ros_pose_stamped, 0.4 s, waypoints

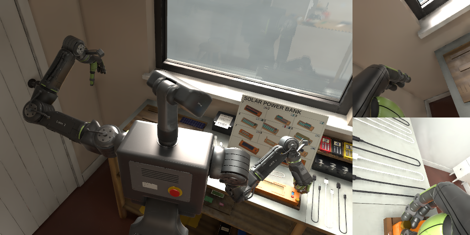R 282 -544 47, -1 -2 -100, -69 -72 3, 6, tips 14 36 124, 24 59 125, 6 56 124, -10 43 56, -22 42 51. L 402 446 394, 0 0 -100, -100 0 0, 96, tips 15 12 123, 21 -106 124, 4 -106 125, -13 -107 122, -28 -104 102. Base. Camera -556 -154 1006, 77 17 -62, 24 -97 3
right_pose: {position: {x: 0.2817, y: -0.5439, z: 0.0467}, orientation: {x: 0.928, y: -0.372, z: -0.002, w: 0.013}}
right_gripper: {position: 0.0062}
right_thumb: {thumb_x: 0.0142, thumb_y: 0.0360, thumb_z: 0.1238}
right_index: {index_x: 0.0243, index_y: 0.0587, index_z: 0.1250}
right_middle: {middle_x: 0.0063, middle_y: 0.0557, middle_z: 0.1244}
right_ring: {ring_x: -0.0100, ring_y: 0.0426, ring_z: 0.0557}
right_little: {little_x: -0.0218, little_y: 0.0418, little_z: 0.0508}
left_pose: {position: {x: 0.4019, y: 0.4462, z: 0.3942}, orientation: {x: 0.707, y: -0.707, z: 0.000, w: 0.001}}
left_gripper: {position: 0.0960}
left_thumb: {thumb_x: 0.0151, thumb_y: 0.0120, thumb_z: 0.1231}
left_index: {index_x: 0.0211, index_y: -0.1056, index_z: 0.1242}
left_middle: {middle_x: 0.0040, middle_y: -0.1062, middle_z: 0.1253}
left_ring: {ring_x: -0.0125, ring_y: -0.1069, ring_z: 0.1215}
left_little: {little_x: -0.0281, little_y: -0.1044, little_z: 0.1022}
base: {forward: 0.0000, left: 0.0000, turn_left: 0.000}

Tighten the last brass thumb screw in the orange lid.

right_pose: {position: {x: 0.2831, y: -0.5449, z: 0.0483}, orientation: {x: 0.934, y: -0.356, z: -0.001, w: 0.014}}
right_gripper: {position: 0.0108}
right_thumb: {thumb_x: 0.0138, thumb_y: 0.0325, thumb_z: 0.1240}
right_index: {index_x: 0.0240, index_y: 0.0622, index_z: 0.1253}
right_middle: {middle_x: 0.0063, middle_y: 0.0591, middle_z: 0.1247}
right_ring: {ring_x: -0.0105, ring_y: 0.0421, ring_z: 0.0557}
right_little: {little_x: -0.0212, little_y: 0.0410, little_z: 0.0514}
left_pose: {position: {x: 0.4015, y: 0.4463, z: 0.3943}, orientation: {x: 0.707, y: -0.707, z: 0.000, w: 0.001}}
base: {forward: 0.0001, left: -0.0001, turn_left: 0.000}
